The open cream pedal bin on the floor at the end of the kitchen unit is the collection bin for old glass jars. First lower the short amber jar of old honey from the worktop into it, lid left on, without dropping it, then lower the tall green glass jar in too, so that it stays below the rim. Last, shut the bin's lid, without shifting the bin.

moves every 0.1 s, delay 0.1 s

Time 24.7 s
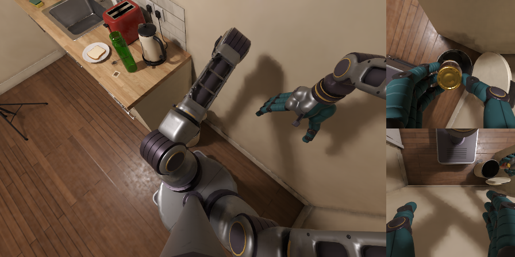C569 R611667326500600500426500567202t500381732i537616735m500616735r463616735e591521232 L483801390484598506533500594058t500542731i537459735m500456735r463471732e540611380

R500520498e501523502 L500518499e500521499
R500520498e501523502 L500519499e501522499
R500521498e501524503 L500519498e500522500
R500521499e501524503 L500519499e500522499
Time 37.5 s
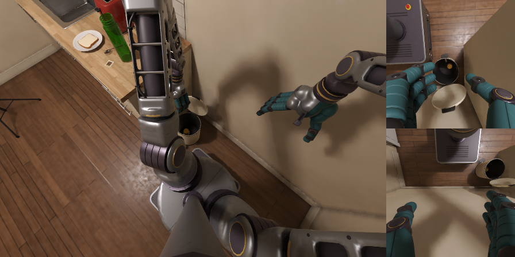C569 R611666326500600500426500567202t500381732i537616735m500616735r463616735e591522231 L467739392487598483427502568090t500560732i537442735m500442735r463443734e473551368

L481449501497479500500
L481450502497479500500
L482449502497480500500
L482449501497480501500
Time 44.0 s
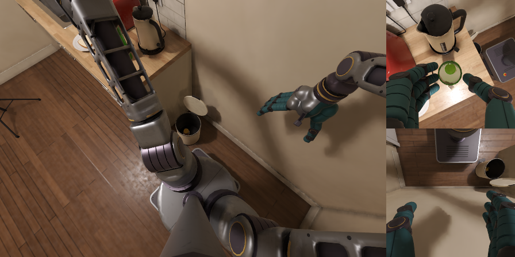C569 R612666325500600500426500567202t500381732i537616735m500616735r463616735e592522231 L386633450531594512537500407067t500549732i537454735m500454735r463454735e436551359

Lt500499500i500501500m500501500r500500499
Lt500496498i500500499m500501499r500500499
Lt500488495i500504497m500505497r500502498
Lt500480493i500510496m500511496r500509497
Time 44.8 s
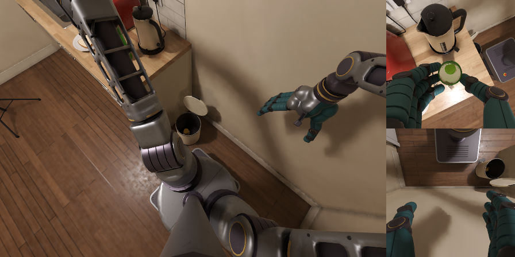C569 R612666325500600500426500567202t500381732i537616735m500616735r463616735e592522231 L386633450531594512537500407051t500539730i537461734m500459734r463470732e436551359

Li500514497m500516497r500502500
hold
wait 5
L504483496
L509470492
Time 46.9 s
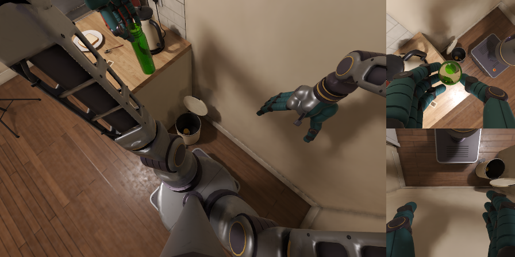C569 R611666326500600500426500567202t500381732i537616735m500616735r463616735e592522232 L432621415533594505512502401050t500539731i537462735m500460735r463473732e439522307

L539536476498508498500
L535540480499507498500
L532545483499506499500
L529548485500506499500
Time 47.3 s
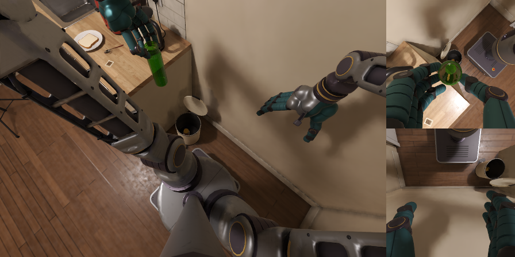C569 R611666326500600500426500567202t500381732i537616735m500616735r463616735e592522232 L448638406534594501501500400050t500539731i537462735m500460735r463473732e437521300

L527550487500506499500
L526550488500505499500
L526549488500505500500
L526549488501505500500t500482495i500514496m500516495r500501500
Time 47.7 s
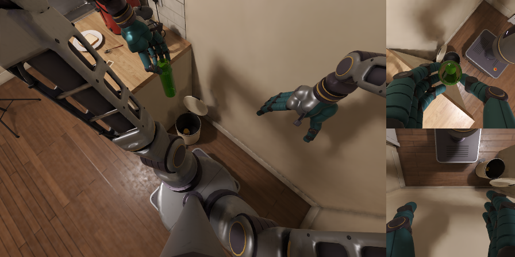C569 R611666326500600500426500567202t500381732i537616735m500616735r463616735e592522232 L459659401534594497493499400050t500539731i537462735m500460735r463473732e439522305

L526550488501505500500
L526550489501505500500
L526550489501505500500
L526550489501505500500
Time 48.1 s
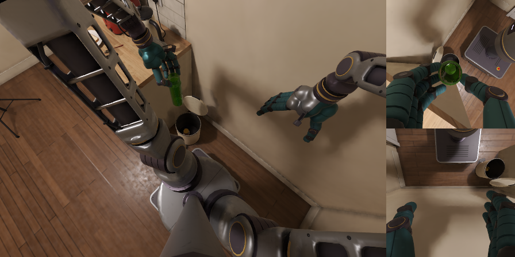C569 R611666326500600500426500567202t500381732i537616735m500616735r463616735e591522231 L470680397534594494485499401050t500539731i537462735m500460735r463474732e444523317

L526550488501505500500
L526550488501505500500
L526550488501504500500
L525550489502504499500
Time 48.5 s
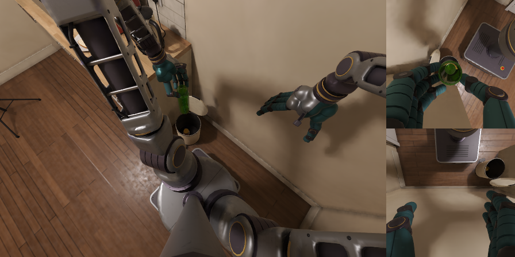C569 R611666326500600500426500567202t500381732i537616735m500616735r463616735e591522231 L481702393533594491477499403050t500539731i537462735m500460735r463474732e451528333

L524551490502504499500
L522552491501504500500
L520553494501504500500
L518554497502503500500
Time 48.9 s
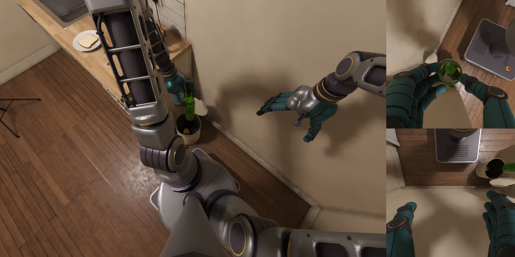C569 R611666326500600500426500567202t500381732i537616735m500616735r463616735e591522231 L491724389532594489470499404050t500539731i537462735m500460735r463474732e458538351

L515555499502502499500
L512555501
L508551503501500499500e495547540
L506545505
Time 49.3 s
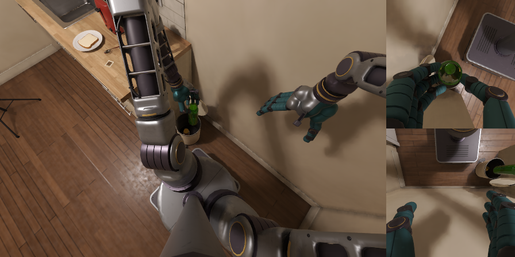C569 R611666326500600500426500567202t500381732i537616735m500616735r463616735e591522231 L497747389532594488467499406050t500539731i537462735m500460735r463474732e461555370

L504535505
L501526504
L500513502
L500503501
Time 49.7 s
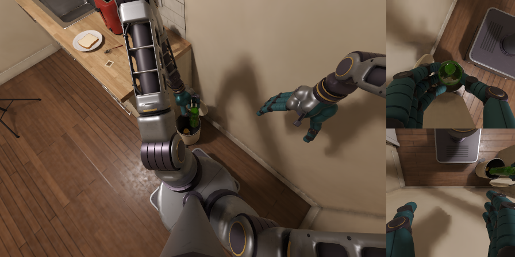C569 R611666325500600500426500567202t500381732i537616735m500616735r463616735e591522231 L498762391532594487467499406050t500539731i537462735m500460735r463474732e460569381

hold
hold
hold
hold
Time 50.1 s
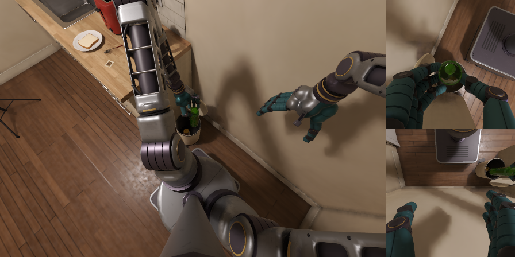C569 R611666325500600500426500567202t500381732i537616735m500616735r463616735e591522231 L498762391532594489467500405050t500539731i537462735m500460735r463474732e458571382

hold
L499498500
L499498501
hold
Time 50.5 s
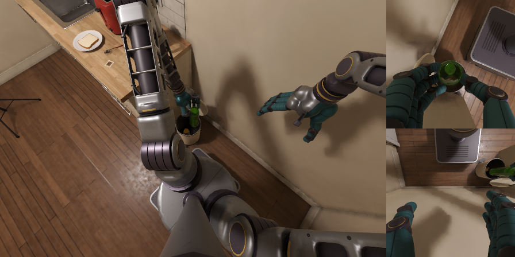C569 R611666326500600500426500567202t500381732i537616735m500616735r463616735e591522231 L498762391532594489467500405050t500539731i537462735m500460735r463474732e458571382

hold
hold
L499511497
L498526496
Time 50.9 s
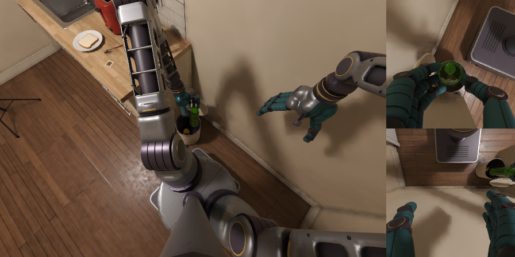C569 R611666326500600500426500567202t500381732i537616735m500616735r463616735e591522231 L498763392532594489467500405050t500539731i537462735m500460735r463474732e458571382

L498539496
L499542499500500499500
L499544499
L499546499
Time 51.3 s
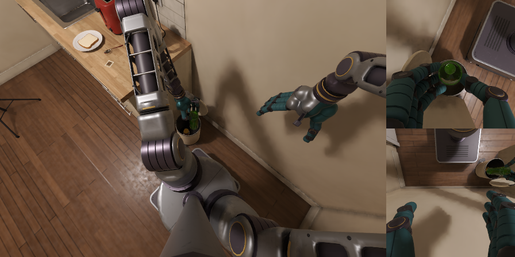C569 R611666326500600500426500567202t500381732i537616735m500616735r463616735e591522231 L498779391532594487467498406050t500539731i537462734m500460735r463474732e454585388

L500547499
L500547500
L500547500
L499547500
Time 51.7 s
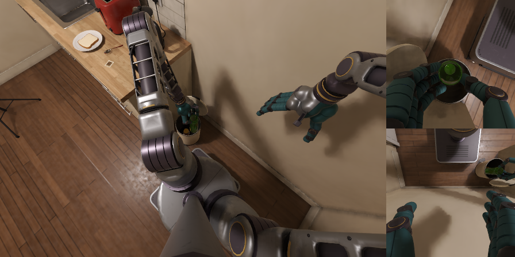C569 R611666325500600500426500567202t500381732i537616735m500616735r463616735e591522231 L498800391532594487467498406050t500539731i537462734m500460735r463474732e450606395

L500547500
L500547500
L499547500
L499547500e495552499
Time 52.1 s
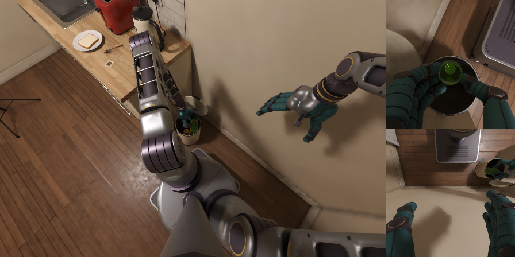C569 R611666325500600500426500567202t500381732i537616735m500616735r463616735e591522231 L498820391533593486467498406050t500539731i537462734m500460735r463474732e447627397

L499546500e500552498
L500545500e500549496
L499540500
L500534500
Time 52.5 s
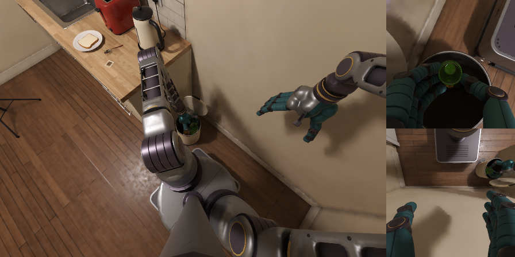C569 R611666326500600500426500567202t500381732i537616735m500616735r463616735e591522231 L498840391533593486467498406050t500539731i537462734m500460735r463474732e449646397

L499524500
L499516500
L499506501
hold
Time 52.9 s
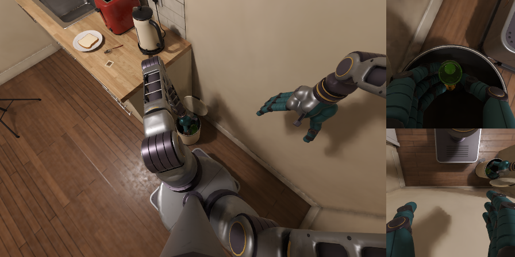C569 R611666325500600500426500567202t500381732i537616735m500616735r463616735e591522231 L497851391533594487467499406050t500539731i537462734m500460735r463474732e450658395

L500496500
hold
hold
L500498500
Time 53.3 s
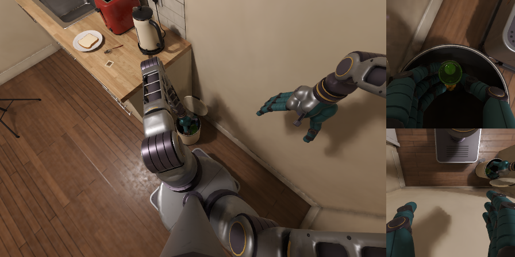C569 R611666325500600500426500567202t500381732i537616735m500616735r463616735e591522231 L498851391533594488467499405050t500539731i537462734m500461735r463474732e449659395

L500501499
L500503499
L500503499
L500502500
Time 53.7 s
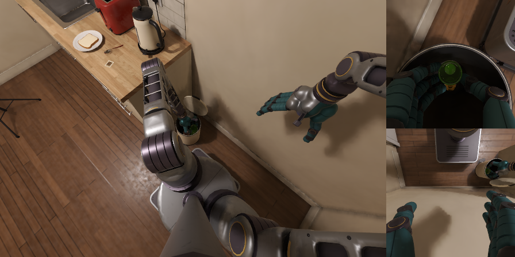C569 R611666325500600500426500567202t500381732i537616735m500616735r463616735e591522231 L498853391533594488467499405050t500539731i537462734m500461735r463474732e450661395

L500502499
L500502499
L500502499
L499502500
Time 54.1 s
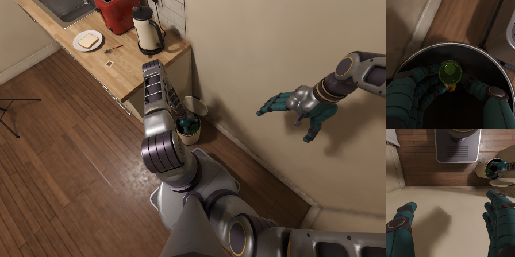C569 R611666325500600500426500567202t500381732i537616735m500616735r463616735e591522231 L498855391533594488467499406050t500539731i537462734m500461735r463474732e450663394

L499497500
hold
hold
L500497499
